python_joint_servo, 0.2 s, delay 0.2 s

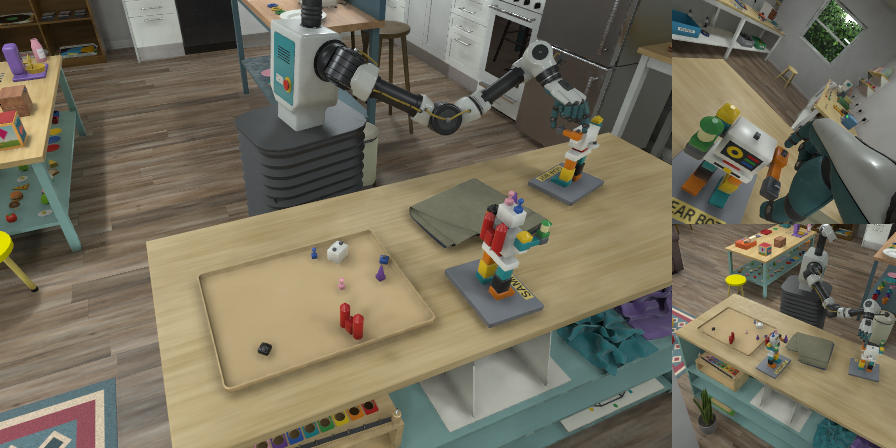R joints 59 33 67 -24 -98 53, 532 -622 215, 2 -22 -97, 9 -97 22, 52, tips 15 1 124, 15 93 126, 7 43 70, -10 40 61, -22 40 55. Torso joints 262. Base. Camera -698 -1320 833, 41 67 -62, 85 -53 -1
arm.servo_j([1.030, 0.574, 1.177, -0.420, -1.704, 0.921])
arm.gripper.move(0.052)
arm.move_thumb(0.015, 0.001, 0.124)
arm.move_index(0.015, 0.093, 0.126)
arm.move_middle(0.007, 0.043, 0.070)
arm.move_ring(-0.010, 0.040, 0.061)
arm.move_little(-0.022, 0.040, 0.055)
torso.move(0.262)
base.move(0.000, 0.000, 0.000)

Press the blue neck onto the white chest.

arm.servo_j([1.062, 0.571, 1.171, -0.432, -1.717, 0.899])
arm.move_middle(0.006, 0.043, 0.074)
arm.move_ring(-0.010, 0.040, 0.065)
arm.move_little(-0.022, 0.039, 0.060)
